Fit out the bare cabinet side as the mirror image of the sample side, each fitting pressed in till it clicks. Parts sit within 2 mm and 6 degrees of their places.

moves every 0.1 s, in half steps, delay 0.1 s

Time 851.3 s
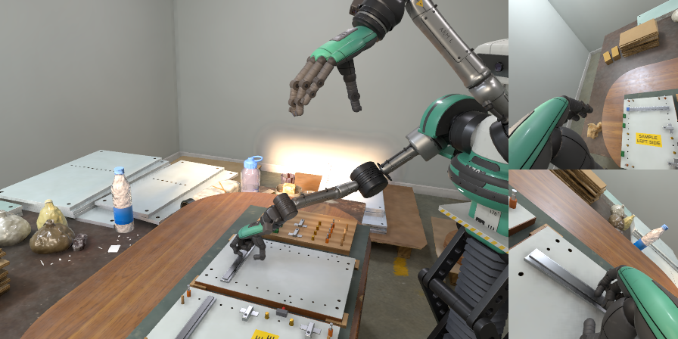C519 R498666512498600500407498536022t517521606i516573611m506543574r490540566l478539559e596612545 L532529418499600501597500524096t515512623i521394624m504394625r487393622l472396602e616538406

R500486502t500505500i501496497
R502474502i501496496
R509458507500504500500i501496497
R522448516500508500500t501502500i501495499
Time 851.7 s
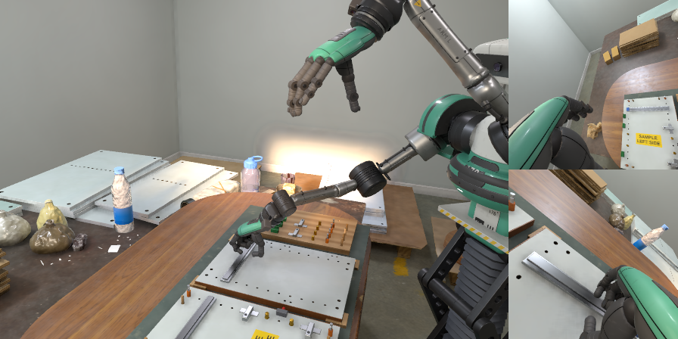C519 R498664512499600500407499536017t517525606i517569609m506543574r490540566l478539559e596612546 L532529418500600500597500524096t515512623i521394624m504394625r487393622l472396602e616538406

R545450535500514500500
R567462551500518500500t500502500
R582474565500520498500
R587480568500522498500t500501499i500497498m500500499
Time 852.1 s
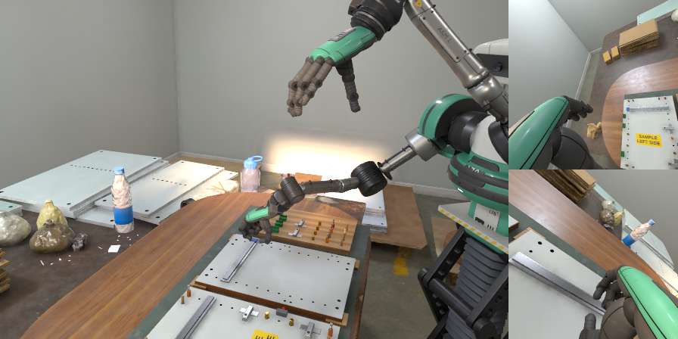C519 R508654520498600500411498545012t517527606i518565608m506543574r490540566l478539559e603616558 L532530418500600501597500524096t515512623i521394624m504394625r487393622l472396602e616538406

R587484568500522498500t500501500i500500499m500501500e555518572
R587486568500522500500i500498499m500501500
R587488569500522498500t501505499i501495499m500500498r500501498l501500498
R589492568500522498500t500501500i500501501m500500501r500500501l501500500
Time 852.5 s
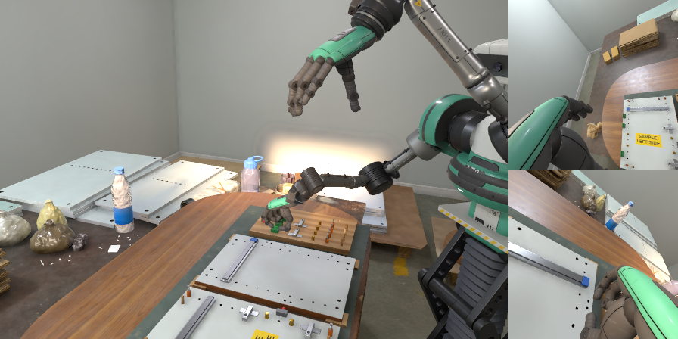C519 R526650533498600500418498558010t517529606i518563607m506544574r490540566l478539559e615620572 L532529419500600501597500524096t515512623i521394624m504394625r487393622l472396602e616538406

R589496568500522498500r500500501
R589502570500522498500
R589506570500522498500e572490560
R589510568500522498500e576486558
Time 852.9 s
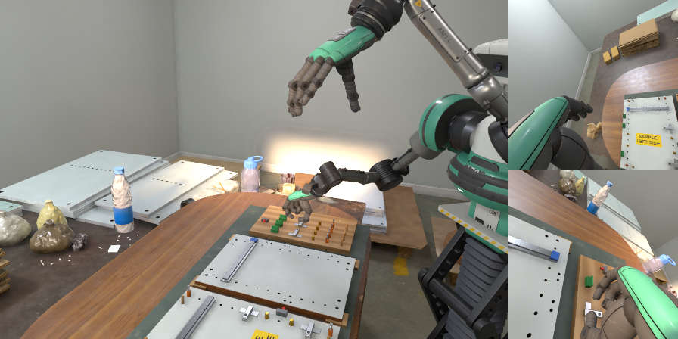C519 R544649547499600500428499569009t517530606i518564608m506544575r490540566l479539559e629620584 L532529418500600501597500524096t515512623i521394624m504394625r487393622l472396602e616538406

R589514568500522500500e581482555
R589516570500522500500
R589518570500522498500
R585518567500522498500
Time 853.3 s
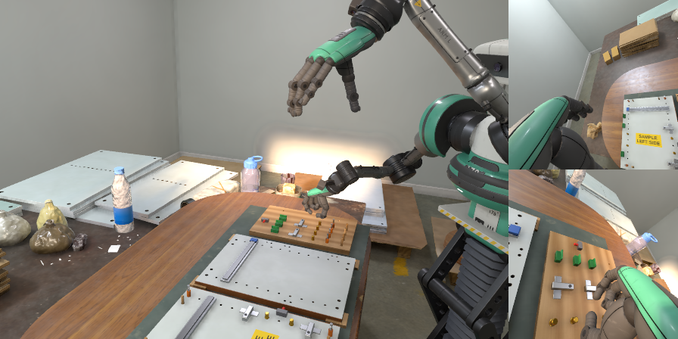C519 R559652558498600500437499578009t517530606i518565608m506544575r490540566l479539559e642617592 L532530419500600501597500524096t515512623i521394624m504394625r487393622l472396602e616538406

R572522560502520498500
R555524550502516500500
R539524532500512500500
R528524517500508498500
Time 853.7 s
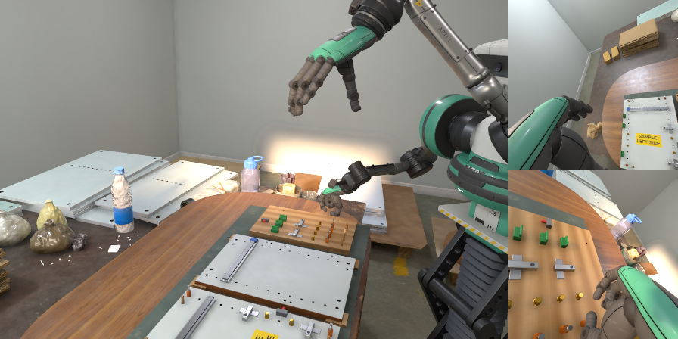C519 R574656571498600500449499586009t517530606i518565608m506544575r490540566l479539559e661612596 L532529419499600501597500524096t515512623i521394624m504394625r487393622l472396602e616538406

R516516504
R508506501
R502500500e498494504
hold
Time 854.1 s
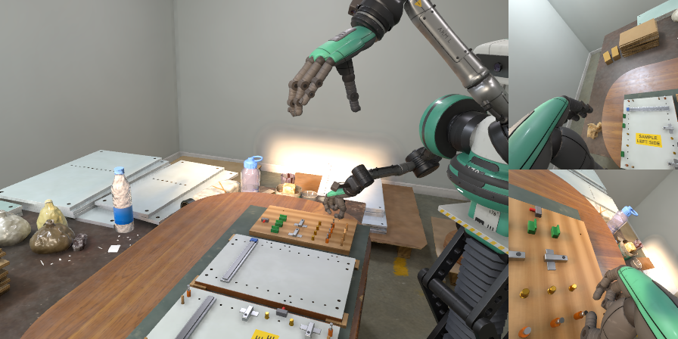C519 R577659572499600500451499587009t517530606i518565608m506544575r490540566l479539559e663612596 L532529418500600500597500524096t515512623i521394624m504394625r487393622l472396602e616538406

hold
hold
R503512494
R503526488
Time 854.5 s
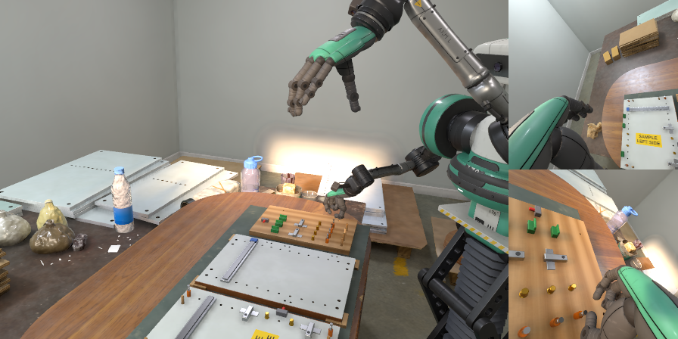C519 R577659572499600500451499587009t517530606i518565608m506544575r490540566l479539559e662612596 L532529419500600500597500524096t515512623i521394624m504394625r487393622l472396602e616538406

R503536490
R500538496
R502532500
R502522500
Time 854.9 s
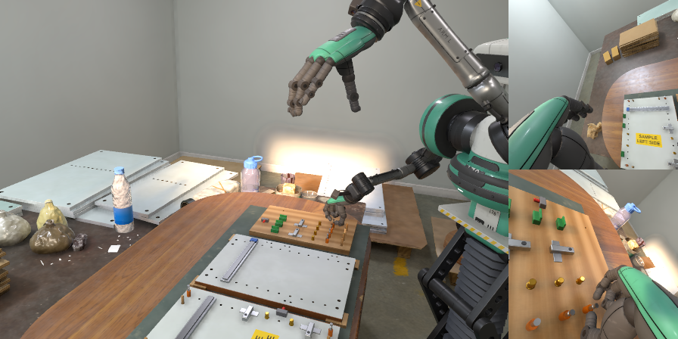C519 R578667570499600500451499587009t517530606i518565608m506544575r490540566l479539559e663614595 L532529418500600500597500524096t515512623i521394624m504394625r487393622l472396602e616538406

R502512500
hold
hold
Rt500502500i500497500
Rt500505500i500495500
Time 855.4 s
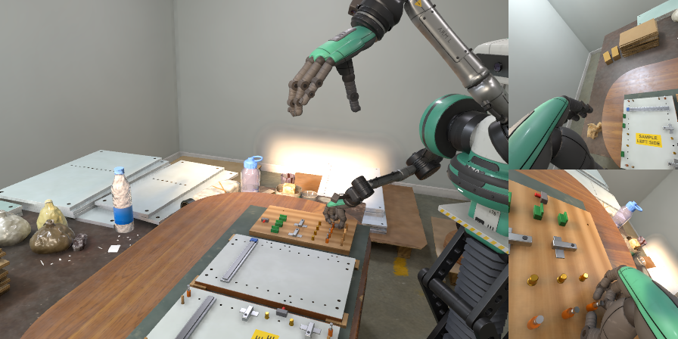C519 R578668570499600500451499587009t517530606i518564608m506544575r490540566l479539559e663614594 L532529418499600500597500524096t515512623i521394624m504394625r487393622l472396602e616538406

Ri500495500
Ri501495500
Ri501495500
Rt500501500i501495500
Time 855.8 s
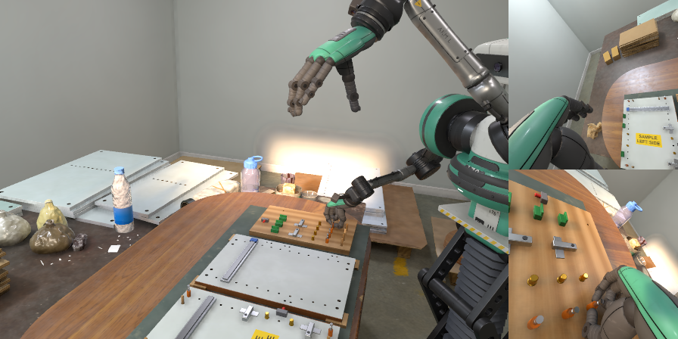C519 R578668570499600500451499587002t517534606i518559608m506544575r490540566l479539559e663614594 L532529419500600500597500524096t515512623i521394624m504394625r487393622l472396602e616538406

Rt500498500i500499499
Rt501501498i500498498m500500498r500500498l500500499
Rt501503498m500500497r500500497l500500497
Rt501504498i501497499m500500497
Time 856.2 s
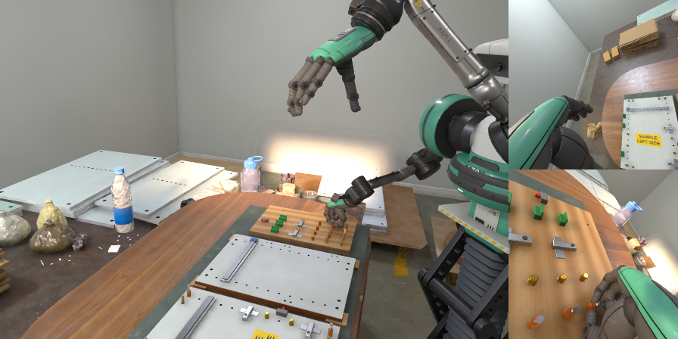C519 R578668570499600500451499587001t518534605i519557607m506544573r490540565l479539558e663614594 L532529419500600500597500524096t515512623i521394624m504394625r487393622l472396602e616538406

Rt500503499m500500497r500500497l501500497
Ri500496499m500500497r500500497
Rt500503499m500500497r500500497l500501498
Ri500496498m500500497r500500497l500501498
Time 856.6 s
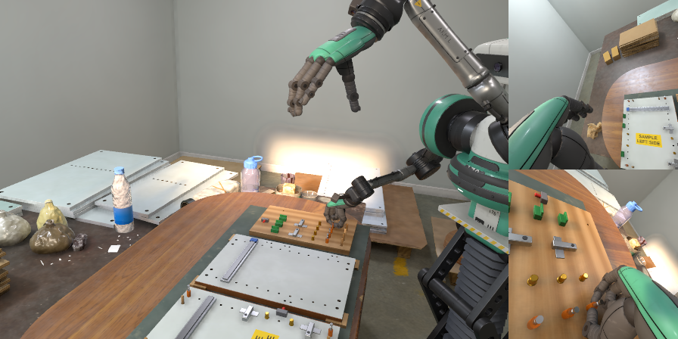C519 R578668570499600500451499587000t518535606i519556608m507544569r490540561l479539555e663614594 L532529419500600500597500524096t515512623i521394624m504394625r487393622l472396602e616538406

R500492500m500500497
R500480500
R490462501m500500497r500501499l500501499e485494510
R472440503500498500500e468494513
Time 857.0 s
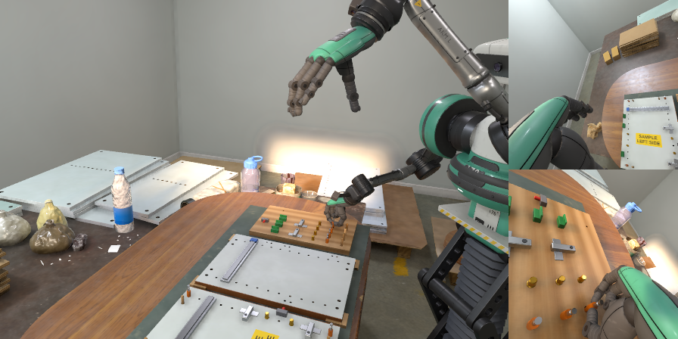C519 R578666570499600500451500587000t518535606i519556608m507544566r491540559l479540553e663614594 L532529419500600500597500524096t515512623i521394624m504394625r487393622l472396602e616538406

R452430497500492500500e453496511
R443436484500482500500r499501499
R432454473502474500500
R417470469502472502500
